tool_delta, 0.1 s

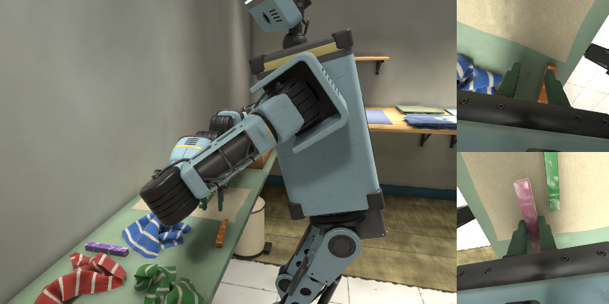R -33 488 1120, 0 100 -1, -97 0 26, 18. L -65 487 908, 1 100 0, 98 0 -20, 40. Base. Camera 548, -1 32 95, 100 3 0

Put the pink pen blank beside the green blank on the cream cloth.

R532511499500500502482 L472519508500499497501 B500500500
